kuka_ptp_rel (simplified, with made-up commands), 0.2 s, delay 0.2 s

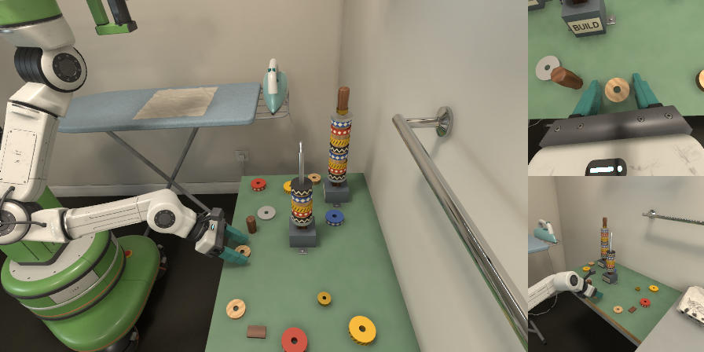R joints 111 49 -125 119 20 -43 -154, 757 -198 21, 72 6 -69, 9 -100 0, 57. Torso joints 386. Base. Camera 904 -669 640, -11 78 -62, 99 7 -9

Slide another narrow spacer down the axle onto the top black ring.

PTP_REL {A1 -0.01, A2 -0.14, A3 -0.06, A4 -0.05, A5 -0.15, A6 -0.02, A7 0.06}
GRIP(7.5)
